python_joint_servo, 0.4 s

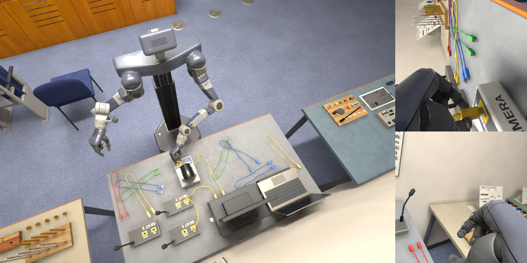R joints 89 67 -41 121 47 -95 51, 412 -472 429, 47 -3 -88, 60 -72 34, 16, tips 15 25 124, 15 69 126, 6 44 74, -10 40 66, -21 39 60. L joints 18 40 -91 84 2 -33 -17, 506 -113 81, 77 -2 -64, 1 100 -2, 3, tips 14 -34 124, 18 -59 125, 6 -45 63, -10 -43 56, -22 -42 51. Torso joints 663. Base. Camera 949 -138 1477, -40 16 -90, 38 93 0
right.servo_j([1.550, 1.161, -0.722, 2.107, 0.814, -1.651, 0.890])
right.gripper.move(0.016)
right.move_thumb(0.015, 0.025, 0.124)
right.move_index(0.015, 0.069, 0.126)
right.move_middle(0.006, 0.044, 0.074)
right.move_ring(-0.010, 0.040, 0.066)
right.move_little(-0.021, 0.039, 0.060)
left.servo_j([0.320, 0.697, -1.581, 1.466, 0.028, -0.569, -0.298])
left.gripper.move(0.003)
left.move_thumb(0.014, -0.034, 0.124)
left.move_index(0.018, -0.059, 0.125)
left.move_middle(0.006, -0.045, 0.063)
left.move_ring(-0.010, -0.043, 0.056)
left.move_little(-0.022, -0.042, 0.051)
torso.move(0.663)
base.move(0.000, 0.000, 0.000)

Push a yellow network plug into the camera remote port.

right.servo_j([1.547, 1.163, -0.724, 2.105, 0.812, -1.651, 0.892])
right.gripper.move(0.015)
right.move_index(0.015, 0.068, 0.125)
right.move_ring(-0.010, 0.041, 0.066)
left.servo_j([0.338, 0.678, -1.591, 1.440, 0.012, -0.534, -0.302])
left.gripper.move(0.000)
left.move_thumb(0.020, -0.066, 0.110)
left.move_index(0.022, -0.029, 0.109)
left.move_little(-0.021, -0.042, 0.051)
